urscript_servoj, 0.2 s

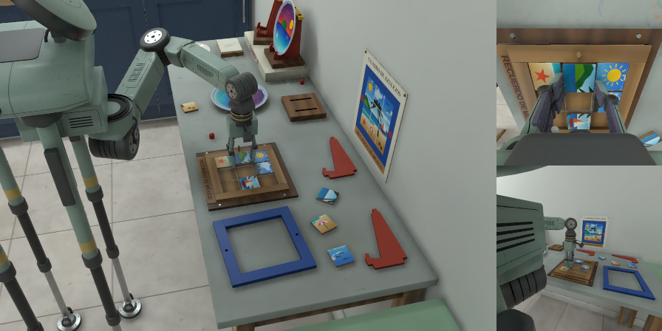R joints -68 107 78 128 70 89 29, 587 6 38, 0 0 -100, 100 0 0, 51. Torso joints 591. Base. Camera 360 -1109 959, 16 75 -64, 98 -22 0
servoj([-1.1938, 1.8591, 1.3628, 2.2359, 1.2169, 1.5482, 0.5039])
rq_move(147)
set_torso([0.591])
set_base([0.000, 0.000, 0.0000])

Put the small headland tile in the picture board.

servoj([-1.1936, 1.8583, 1.3647, 2.2371, 1.2184, 1.5469, 0.5030])
rq_move(121)
